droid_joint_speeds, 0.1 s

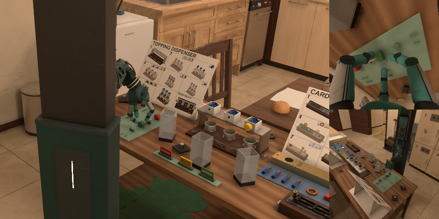R joints -8 -1 91 -43 -90 -83, 394 -42 53, 9 -5 -99, -4 100 -5, 40, tips 0 -33 152, 16 9 152, -29 17 152. Torso joints 779. Base. Camera -1170 -494 883, 88 19 -43, 24 -97 6

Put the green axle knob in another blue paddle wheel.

[0.02, 0.04, -0.18, 0.00, 0.05, 0.14, 0.73, 0.000, 0.000, 0.000, 0.000, 0.000, 0.000, 0.000, 0.000, 0.000, -0.001, 0.000, 0.000, 0.00]
